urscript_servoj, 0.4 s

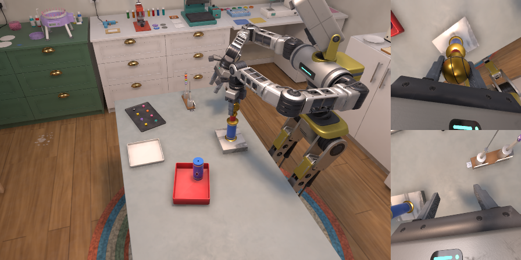R joints 87 71 -86 125 -113 77 -121, 441 -280 984, 43 -2 -90, -5 -100 0, 76. L joints 97 9 -91 86 -84 91 -153, 429 -29 1004, 0 0 -100, -77 -64 0, 50. Torso joints 418. Base. Camera 906 973 1787, -21 -74 -64, -96 28 0
servoj([1.5119, 1.2386, -1.5063, 2.1837, -1.9646, 1.3486, -2.1096]) # right
rq_move(78) # right
servoj([1.6860, 0.1502, -1.5810, 1.4935, -1.4591, 1.5867, -2.6696]) # left
rq_move(138) # left
set_torso([0.418])
set_base([0.000, 0.000, 0.0000])

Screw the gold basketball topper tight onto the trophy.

servoj([1.6855, 0.1491, -1.5824, 1.4919, -1.4603, 1.5851, -2.6705]) # left
rq_move(101) # left
set_base([0.000, 0.000, 0.0001])
